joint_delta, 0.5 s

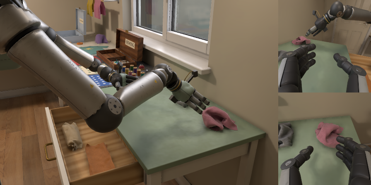R joints 35 20 -46 82 -8 -58 146, 742 -120 869, 74 0 -67, 0 -100 0, 58, tips 0 -39 145, 23 38 146, 0 37 146, -23 38 146. L joints 37 49 -73 76 -6 51 135, 558 134 878, 26 -96 -5, -97 -26 1, 46, tips 0 32 144, 23 -31 146, 0 -31 146, -23 -31 146. Torso joints 775. Base. Camera 130 -896 1327, 37 84 -39, 91 -41 -1

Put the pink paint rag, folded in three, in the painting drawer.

R535457486374522572479501t500500500i500499500m500500500r500500500 L500500500500500500500501t500500500i500501500m500500500r500500500 B500500500
